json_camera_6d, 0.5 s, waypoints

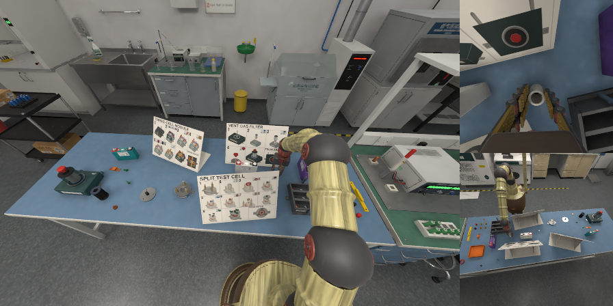R 310 137 1032, 1 66 75, 96 20 -19, 34. Base. Camera 918, 0 -66 -75
{"arm": {"position": [0.310, 0.137, 1.032], "rotation": [0.277, -0.726, 0.629, 0.961, 0.204, -0.187], "gripper": 0.034}, "base": [0.000, 0.000, 0.000]}

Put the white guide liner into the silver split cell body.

{"arm": {"position": [0.303, 0.116, 1.006], "rotation": [0.277, -0.726, 0.629, 0.961, 0.204, -0.187], "gripper": 0.024}, "base": [0.000, 0.000, 0.000]}
